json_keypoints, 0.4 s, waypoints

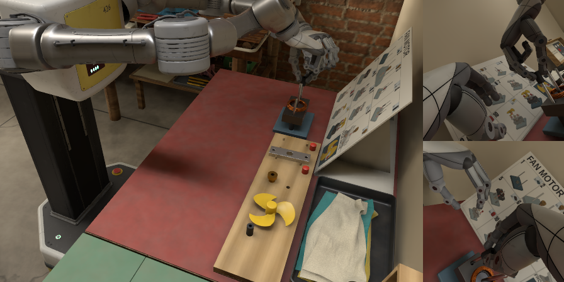R 660 209 141, 6 -5 -100, 88 47 3, 6, tips 17 39 134, 26 61 135, 7 61 135, -11 45 63. L 690 325 119, 45 -58 -69, -54 43 -72, 39, tips 14 -23 134, 25 -79 136, 7 -79 135, -11 -80 132. Base. Camera 785 -778 677, -30 72 -63, 92 39 1
{"right": {"points": [652.7, 214.7, 260.3, 648.3, 202.8, 140.3, 671.5, 215.2, 141.1], "thumb": [16.6, 38.6, 134.1], "index": [25.7, 61.2, 135.4], "middle": [6.7, 61.1, 135.5], "ring": [-10.8, 45.4, 62.8]}, "left": {"points": [636.4, 394.6, 201.4, 673.7, 338.4, 97.8, 706.0, 312.6, 140.4], "thumb": [14.1, -23.1, 134.2], "index": [25.1, -78.9, 135.6], "middle": [6.8, -78.6, 135.3], "ring": [-11.3, -79.6, 131.6]}, "base": [0.0, 0.0, 0.000]}

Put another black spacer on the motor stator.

{"right": {"points": [653.2, 214.9, 255.7, 651.5, 204.2, 135.8, 669.2, 213.6, 136.4], "thumb": [14.6, 43.7, 132.7], "index": [24.7, 58.9, 134.7], "middle": [6.5, 58.2, 134.1], "ring": [-10.8, 45.4, 62.7]}, "left": {"points": [636.5, 394.6, 201.4, 673.8, 338.3, 97.8, 706.1, 312.6, 140.4], "thumb": [14.4, -23.4, 134.2], "middle": [6.7, -78.8, 135.3]}, "base": [0.0, 0.1, 0.000]}
